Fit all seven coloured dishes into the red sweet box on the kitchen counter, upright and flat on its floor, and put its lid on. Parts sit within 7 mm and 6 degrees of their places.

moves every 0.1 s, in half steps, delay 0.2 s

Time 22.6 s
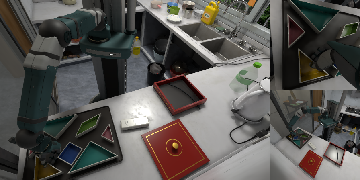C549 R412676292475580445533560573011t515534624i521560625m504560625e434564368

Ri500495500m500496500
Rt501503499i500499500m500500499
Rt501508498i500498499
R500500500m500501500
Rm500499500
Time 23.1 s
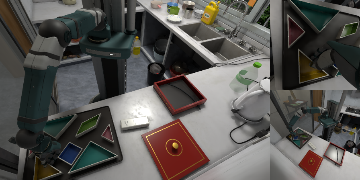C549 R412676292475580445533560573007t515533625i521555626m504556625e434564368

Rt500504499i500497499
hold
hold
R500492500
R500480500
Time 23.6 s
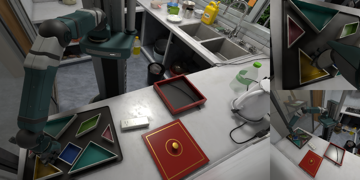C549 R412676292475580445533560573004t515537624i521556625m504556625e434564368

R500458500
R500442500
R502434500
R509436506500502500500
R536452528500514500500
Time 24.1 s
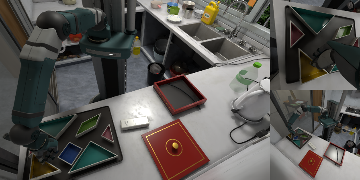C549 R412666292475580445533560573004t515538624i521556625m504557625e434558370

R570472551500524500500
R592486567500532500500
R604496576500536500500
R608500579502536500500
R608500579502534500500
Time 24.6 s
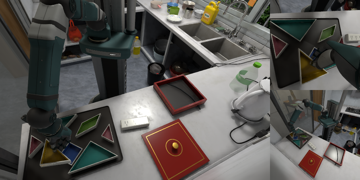C549 R427657304465580450546561565003t515538624i521556625m504556625e441542375

R608500579502532500500
R608500579502532500500
R608500579500532500500
R608502579500530500500
R606500579502528500500
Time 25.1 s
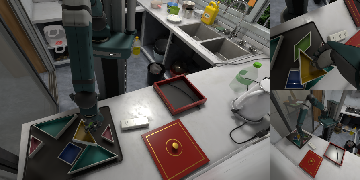C549 R456657326452580464564560548003t515538624i521556625m504556625e457530383

R606500579502526500500
R606502579500526500500
R606502579500526500500t501502500i500497499m500498499
R608500579500524500500
R608500577500524500500
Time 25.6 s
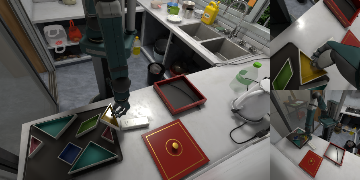C549 R485657348444580478574560530003t515538624i521556625m504556625e473525392

R608500579500524500500
R606500579500524500500
R606500577500524500500t500504499m500498499
R608502577500524500500
R608502579500526500500
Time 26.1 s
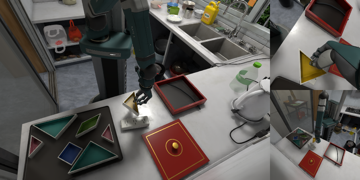C549 R513657370440580491579560513004t515537624i521555625m504556624e489523402

R606500579500528500500
R606500579500528500500
R606502577500528500500
R608502577500530500500
R604502576500532500500
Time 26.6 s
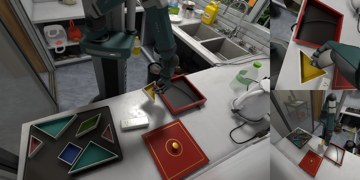C549 R542657392440580506579561493003t515538624i521555625m504555624e504527414

R588502566500528500500
R570502551499522498500
R547500533499516498500
R528500520500510500500
R512500509500504500500
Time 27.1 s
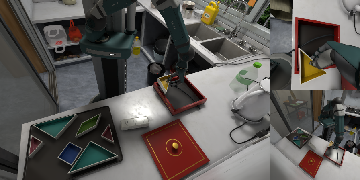C549 R565658409443580520575560474003t515538624i521556625m504555624e515533424

hold
hold
hold
hold
R499504498
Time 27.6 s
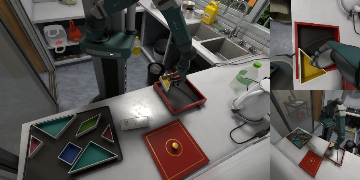C549 R567658411443580521575560472003t515538624i521555625m504555624e517535425

R497508495500498500500
R497514495
R497522495500498500500
R499528498
R500532498
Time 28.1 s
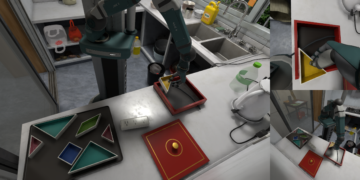C549 R567661410443580521575560473003t515538624i521555625m504555624e517536425

R500532500
R500530500
R500528500
R500524500
R498520500
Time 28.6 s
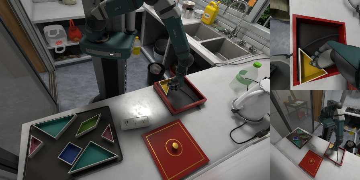C549 R567669410443580521575561473003t515538624i521555625m504555624e520541423

R500516500
R500512500
R500508502
R496504501
R493502502
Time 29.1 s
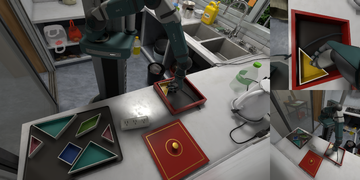C549 R567674410443580521575560473002t515538624i521555625m504555624e522545423

R491502502500502500500
R491502504
R493502502
hold
hold
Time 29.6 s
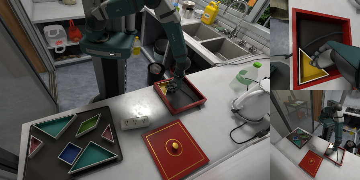C549 R565674410444580521575560472003t515537624i521555625m504555624e522545423

Rt500502499i500498499m500500501
R498502501t500499500i500501500m500500501
Rt500498500i500502500m500502500
Rt500497500i500505500m500504499
Rt500496500i500507501m500507500
Rt500496500
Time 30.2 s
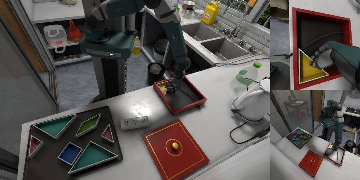C549 R565675411443580521575560472006t515535625i521556625m504556625e522545423

Ri500503500
R500500500t500499500m500503501
hold
Rm500503502
R498500501
Rm500504502
R497500503
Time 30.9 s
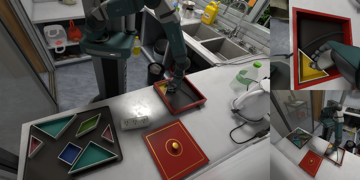C549 R565675411443580521575560472016t515530625i521562625m504561624e522545423

R495500505
R493502504
R493502504m501502500
R493502504
R495502505m501501500
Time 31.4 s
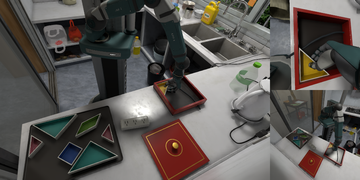C549 R565674411444580521575560472017t515531625i521562625m504564626e522544423

hold
Rm500500501
Rm500500501
R500488502m500499500
R500466500i500500501
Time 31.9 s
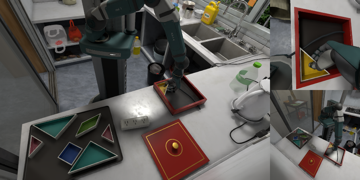C549 R564674412444580521575560472018t515531625i521563625m504564626e522543423

R502448499
R503442497
R484454483
R448478462500504500500
R416494441500508500500
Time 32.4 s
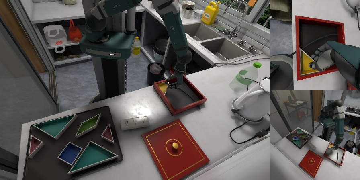C549 R564664411444580521575560472017t515531625i521563626m505563626e518537425

R399500429500510500500
R393500425500514500500
R391500427501516502500
R389500424501516502500
R390500422500518500500
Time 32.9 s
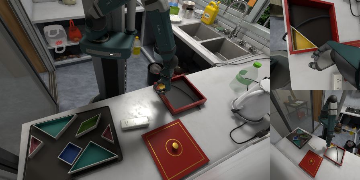C549 R540662394446580526572560465017t515531625i521563626m505563626e507529415

R389500424500518500500
R389500424500520500500
R389498424500520500500
R390498422500520500500
R390500422500522500500
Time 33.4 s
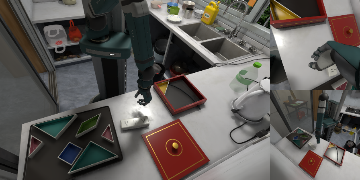C549 R510662374451580536564560453017t515531625i521563626m505563626e491525401

R390500422500522500500
R390500422500520500500
R389500424500518500500
R390500422500516500500
R390502422500516500500
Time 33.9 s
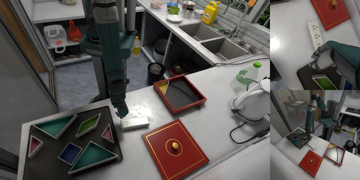C549 R481662354459580545554560441017t515531625i521563626m505563626e472526389

R401502429498512500500
R416502441498508500500
R439500457500506500500
R462500472500504500500
R481502485
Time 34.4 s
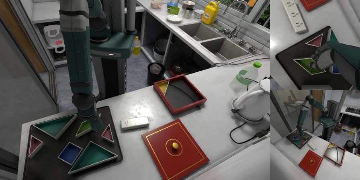C549 R455662337465580549547560435017t515531625i521563626m505563626e455532381

R493500494
hold
R500500500
hold
hold
hold
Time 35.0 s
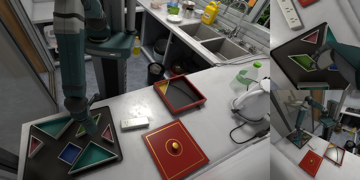C549 R451662334465580549546560435017t515531625i521563626m505563626e452534380

R502508500
R502518500
R502526500
R502534500
R502536500
R500536500
